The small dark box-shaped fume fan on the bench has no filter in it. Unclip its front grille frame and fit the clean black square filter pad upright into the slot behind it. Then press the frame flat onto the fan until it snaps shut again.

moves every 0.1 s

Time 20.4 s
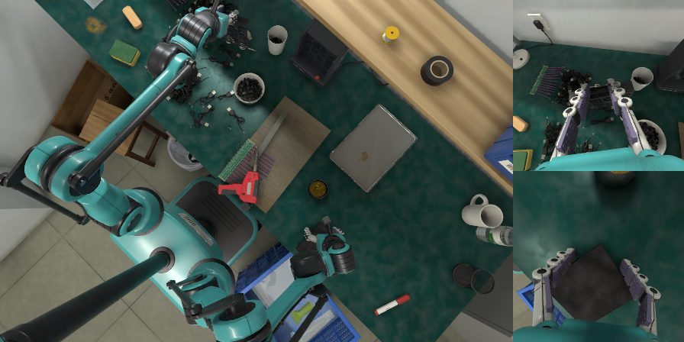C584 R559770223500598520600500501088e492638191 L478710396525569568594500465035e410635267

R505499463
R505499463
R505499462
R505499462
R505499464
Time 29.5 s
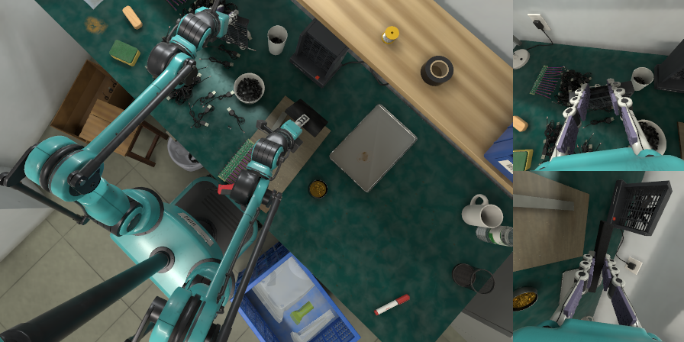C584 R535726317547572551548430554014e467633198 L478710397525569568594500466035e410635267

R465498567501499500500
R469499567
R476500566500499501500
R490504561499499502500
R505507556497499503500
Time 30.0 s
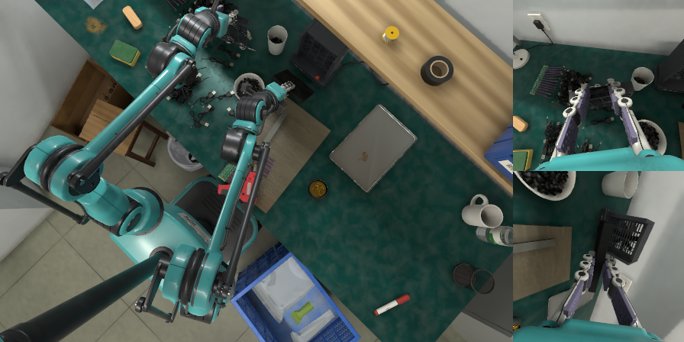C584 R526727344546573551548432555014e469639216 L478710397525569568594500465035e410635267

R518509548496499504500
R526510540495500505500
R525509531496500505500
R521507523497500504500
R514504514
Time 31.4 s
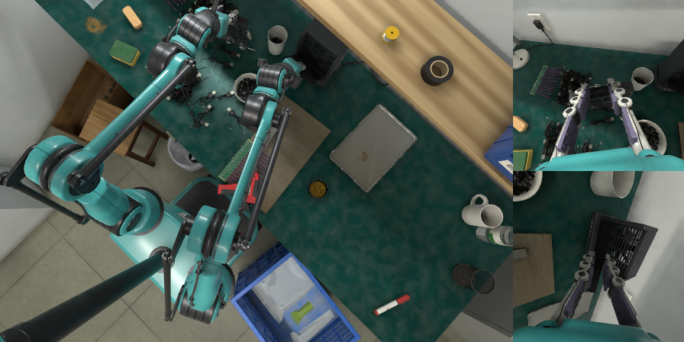C584 R536732360541579546553439559014e477651234 L478710397525569568594500465035e410635267

hold
hold
R504500503498500501500
R509502508496500503500
R513503513495500504500
R515504515495500505500
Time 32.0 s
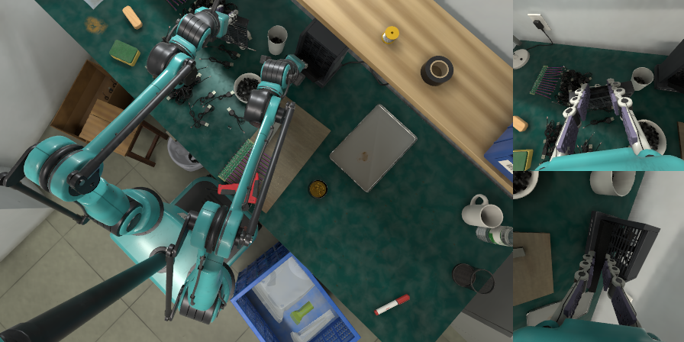C584 R538733362539581543554442561014e479654237 L478710397525569568594500465035e410635267

R515504515495500505500
R514505514495499505500
R511506511496499504500
R509507508497500503500
R506507505498500502500
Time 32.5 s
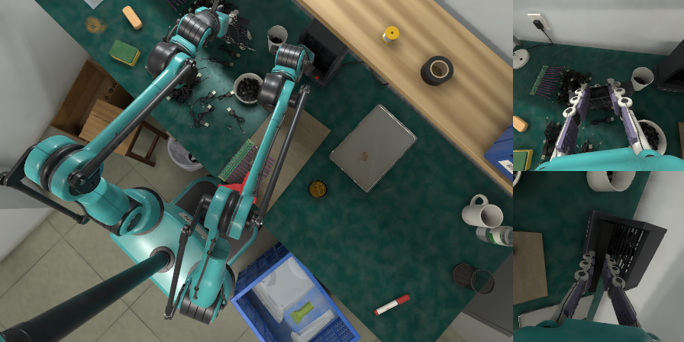C584 R544736368533587538557450565014e484664245 L478711397525569568594500465035e410635267

R504506503498500502500
R502504502
R501501500499500501538
hold
hold
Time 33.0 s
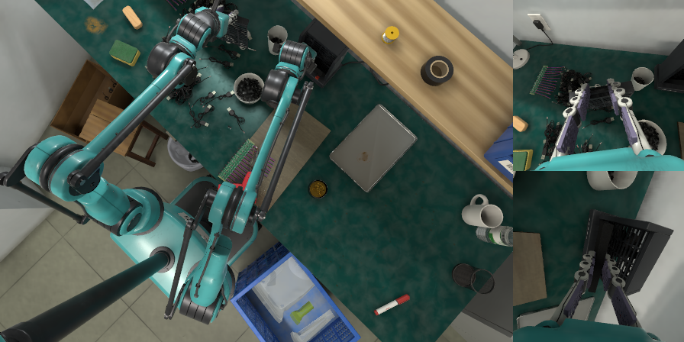C584 R545738369531588536558453566014e485667247 L478710397525569568594500465035e410635267

R500498499
hold
hold
R500498499501500499500
R500496499504500497500
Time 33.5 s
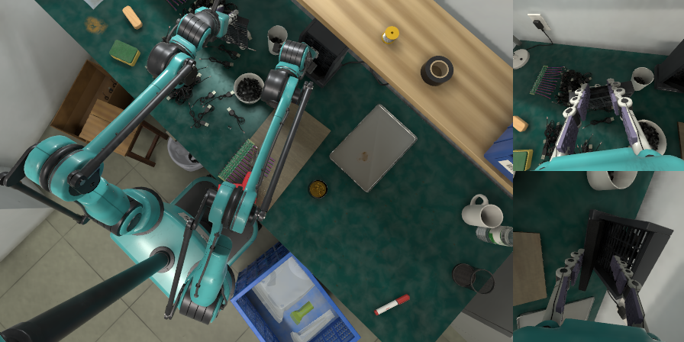C584 R545738369531588536558453566052e485667247 L478710397525569568594500465035e410635267

R500493498508500493500
R499490498512500490500
R499489498514500488500
R500487499515500487500
R503486501515500487500
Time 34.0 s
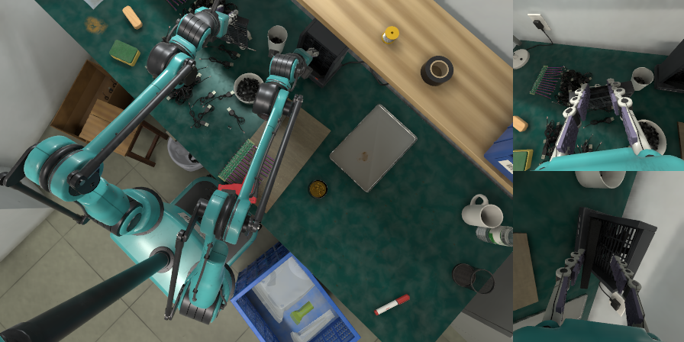C584 R545735369542577548551436558052e482659242 L478710397525569568594500465035e410635267

R507485506514500488500
R511485511511500490500
R513487514508500493500
R514489515505500496500
R513492514
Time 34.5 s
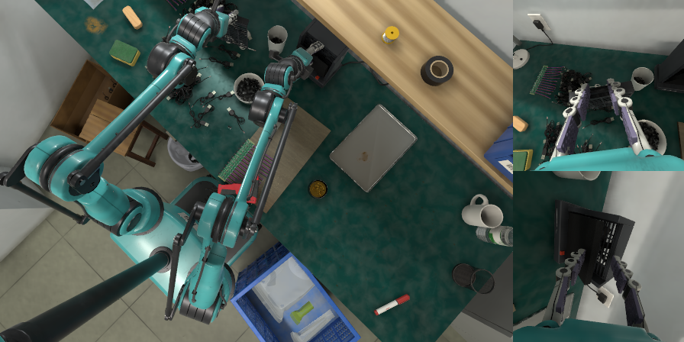C584 R549730373551563558542422547052e481658241 L478711397525569568594500465035e410635267

R512494513
R511496511501500499500
R510496510
R507497506
R504497503
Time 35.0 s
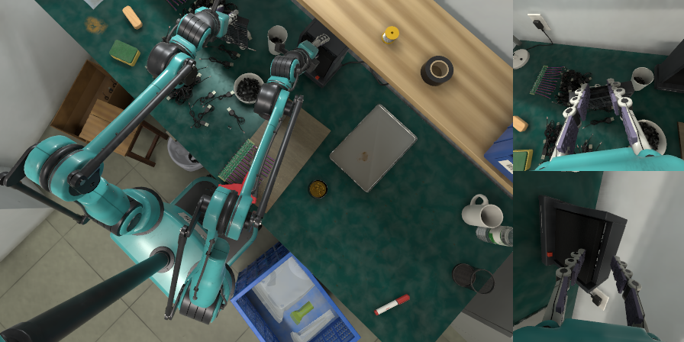C584 R553729378552562559541422547052e483663245 L478710397525569568594500465035e410635267

hold
hold
hold
R495492492
R488484485
R480474473
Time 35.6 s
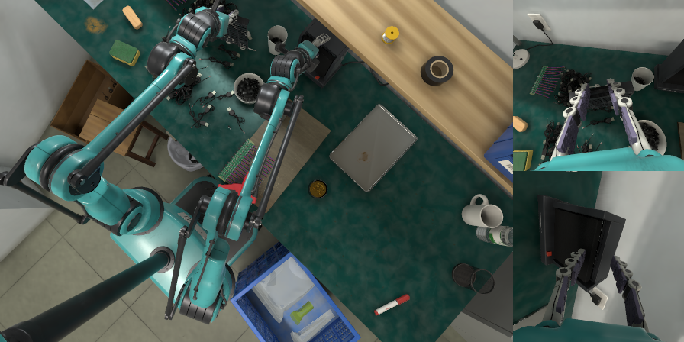C584 R553728378552562559541421546052e482661243 L478711397525569568594500465035e410635267

R477468463500500500507
R484470450500501500500
R494477440499501501515
R508487432
R518495428499501501508 L501498498
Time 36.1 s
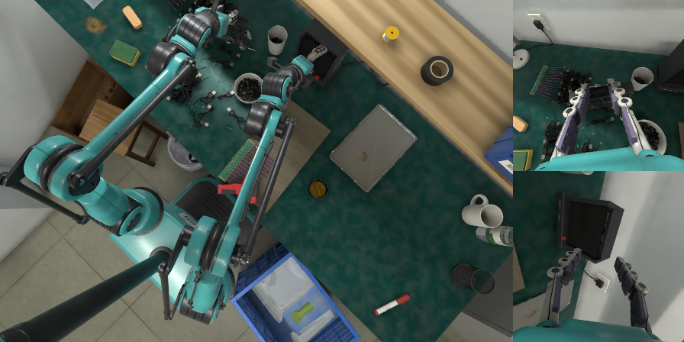C584 R547718361552562559541421546067e477646227 L478710397525569568594500465035e410635267

R525500426499502501500 L506498495500501500500
R527502426499502501507 L512498490500502500500
R528503426498502502500 L523499483500504500500
R528503426498502502508 L533500475500507500500
R528503426 L544501468500509500500
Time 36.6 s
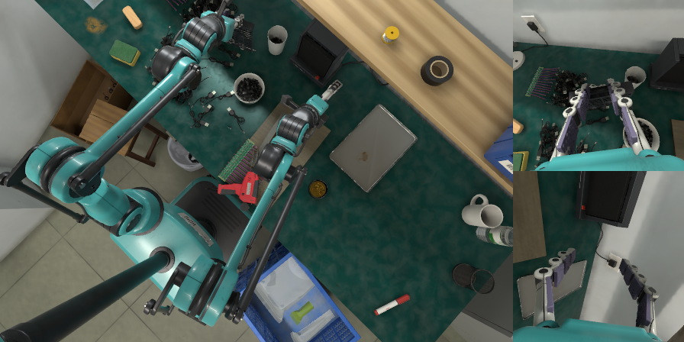C584 R557719329552564557543423546091e475637209 L484711393527569567593500462035e410635266

R527503426498502501508 L553501462500510499500
R527502427 L558501458500511499500
R527502427499502501508 L560501457500512499500
R527502427499502501500 L560502456500512500500
R526503428499502501505 L560502456500512500500
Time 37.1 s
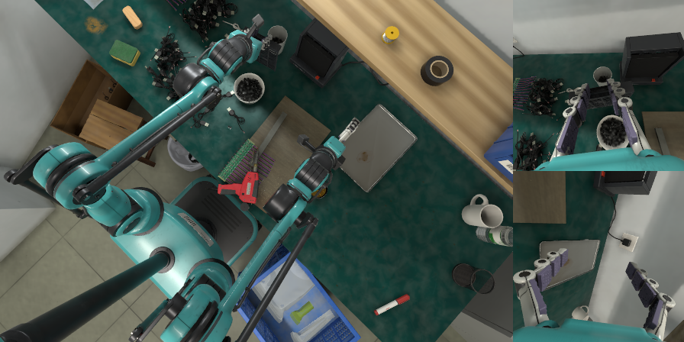C584 R567720302552565555545424547108e471633195 L504712378536569563587500450035e414635263

R524502434 L560502456500512500500
R521502442498501501500 L560502459500512499500
R515501456 L559504470500511499500
R510500469499501500503 L557507483500510499500
R507500480 L550509501500508500500
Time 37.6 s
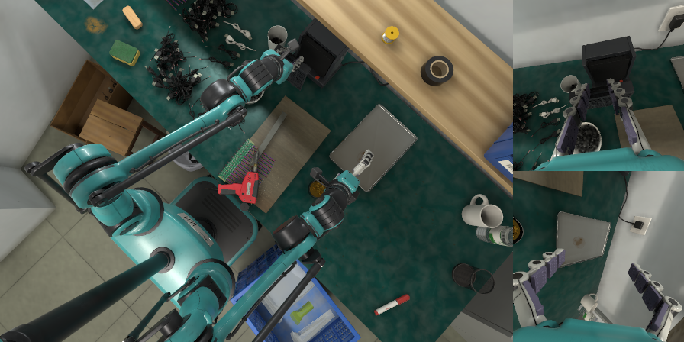C584 R575721278552566554547425547116e468632188 L531714362546569556577500436035e422637264

R505499486499501500500 L543510514500506500500
L535510524500505500500
R500498495 L530510528
L523509526500503499500
L518506522
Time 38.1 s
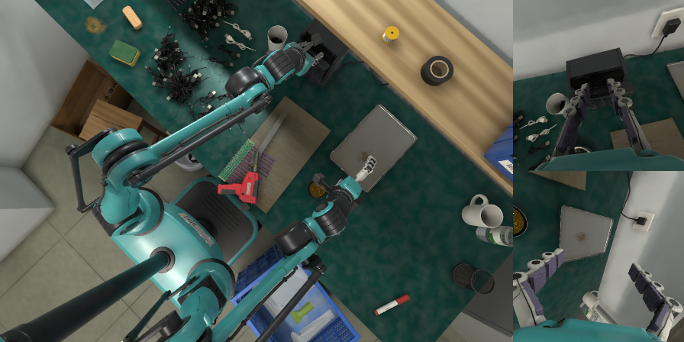C584 R577722274552567553547426548116e468631187 L546719370549569552573500431035e434645274

L510503514
hold
L501499502
hold
hold
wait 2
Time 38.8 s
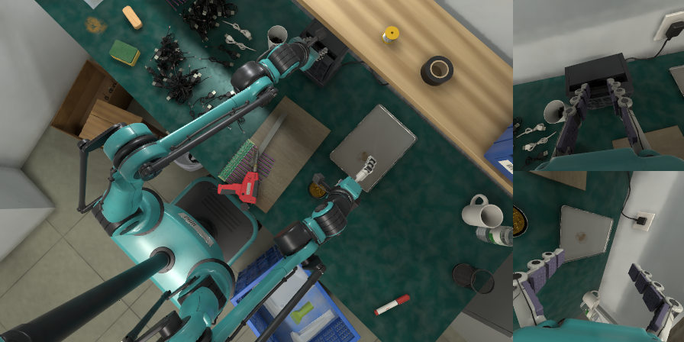C584 R577722274552567553547426547116e468631187 L549720373550569552572500431035e437648276

R499499500
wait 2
R499498500 L501498503
L504499507
L505499509
L506499509
L505498507
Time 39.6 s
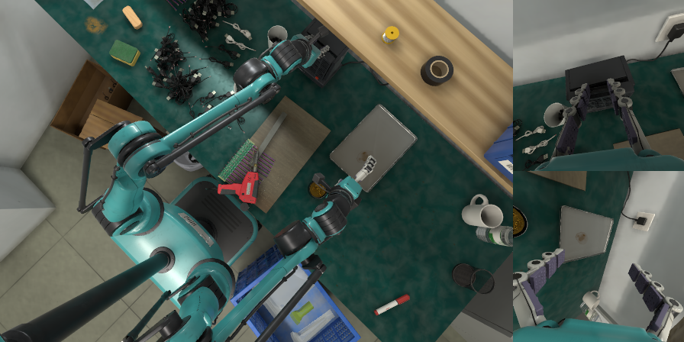C584 R577722274552567553547426548116e468631187 L551721376550569552572500431035e438650278

L504498505
L501498504
L499498503
L498498503500499500500
L499498502500498500500
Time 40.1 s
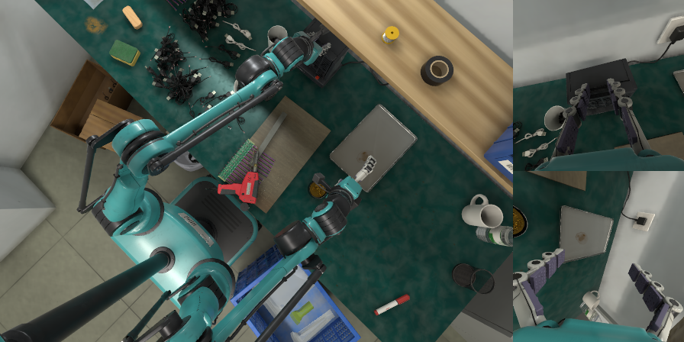C584 R577722274552567553547426547116e468631187 L552721378550569552572500431035e439651279

L500498502500497500500
L500499501500496500500
L500501501
L500504500
L499506499
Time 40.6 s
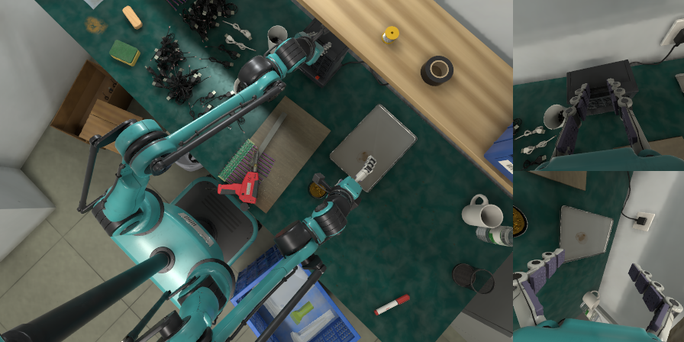C584 R577722274552567553547426547116e468631187 L552721378548569554575500434035e441652279

L499507499
L499507500
L500508500
L500507500
L499507500
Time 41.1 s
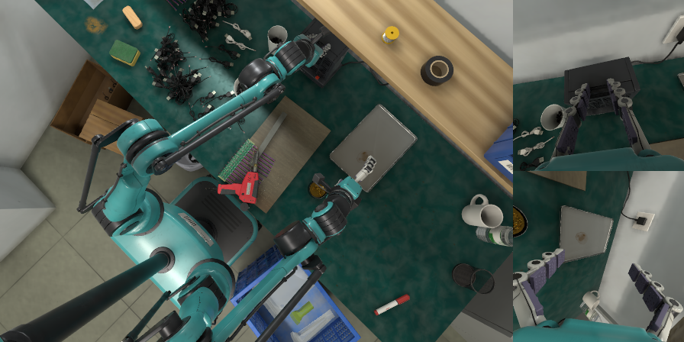C584 R577722274552567553547426547116e468631187 L553724378548569554575500434035e441653280

R499499501 L499509500
L499509500
L499509500
L499508500
L499504500498500502500
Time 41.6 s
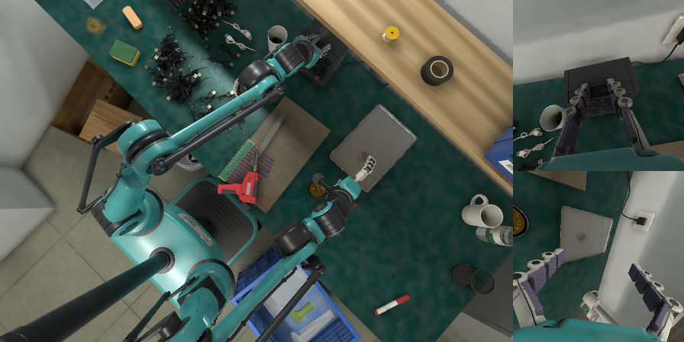C584 R576722274552567553547426547116e468631188 L553724378549567555575500434035e441653280

L499501500
L499500500
hold
hold
hold
L499498500
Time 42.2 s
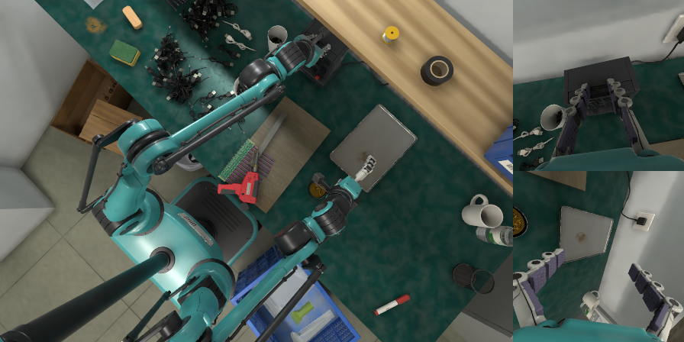C584 R577722274552567553547426547116e468632187 L553724378548569554575500434035e441653280

L499497500
hold
R499498499
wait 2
L498497499500500500525
hold
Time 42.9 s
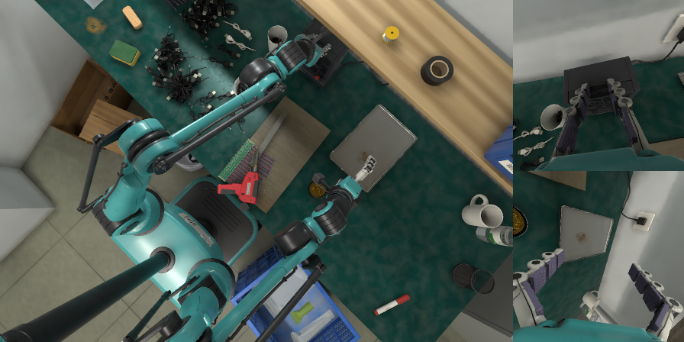C584 R577722274552567553547426547116e468631187 L553724378548569554575500434035e441653280

hold
hold
hold
L500499500
L498495497
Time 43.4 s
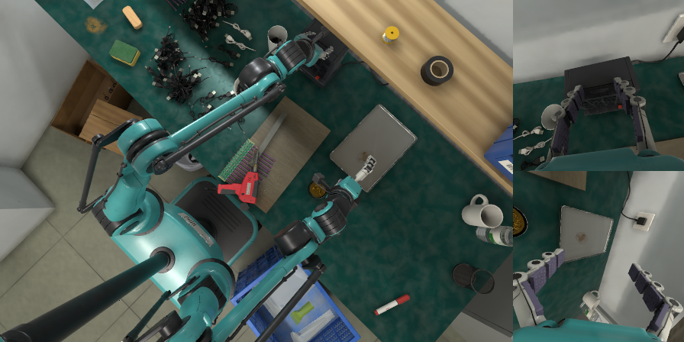C584 R577722274552567553547426547116e468631187 L553724378548569554575500434060e441653280

L494488493
L487484485500500500516
L478484475
L470487467500500500536
L465491460
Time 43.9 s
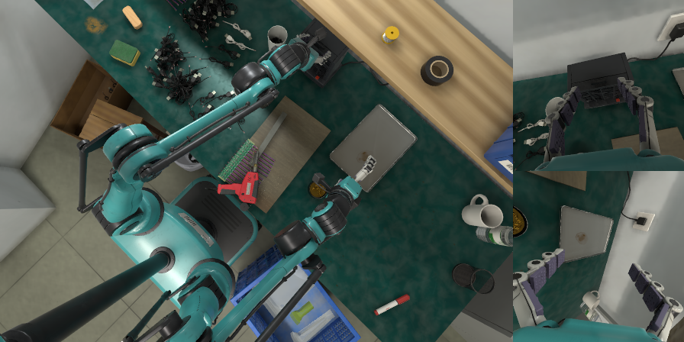C584 R577722274552567553547426547116e468631187 L547719372548569554575500434084e435647275

L464493460500500500526
L466495462
L472496468500500500510
L479497476
L486497484
